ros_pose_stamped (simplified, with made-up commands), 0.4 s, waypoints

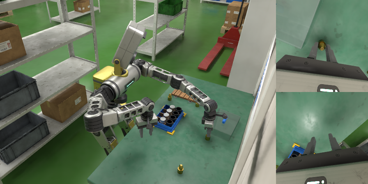R 341 -200 142, 0 0 -100, -65 -76 0, 44. L 632 87 51, 14 2 -99, 16 -99 0, 26. Base. Camera 758 -1018 1059, -41 71 -57, 86 51 1
right_pose: {position: {x: 0.3411, y: -0.2000, z: 0.1424}, orientation: {x: -0.938, y: 0.346, z: -0.001, w: 0.000}}
right_gripper: {position: 0.0438}
left_pose: {position: {x: 0.6316, y: 0.0871, z: 0.0513}, orientation: {x: -0.994, y: -0.081, z: -0.071, w: 0.006}}
left_gripper: {position: 0.0263}
base: {forward: 0.0000, left: 0.0000, turn_left: 0.000}

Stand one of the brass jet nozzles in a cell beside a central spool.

right_pose: {position: {x: 0.3413, y: -0.1998, z: 0.1423}, orientation: {x: -0.938, y: 0.346, z: 0.000, w: 0.000}}
left_pose: {position: {x: 0.6316, y: 0.0870, z: 0.0592}, orientation: {x: -0.994, y: -0.081, z: -0.071, w: 0.006}}
left_gripper: {position: 0.0003}
base: {forward: -0.0001, left: 0.0000, turn_left: 0.000}
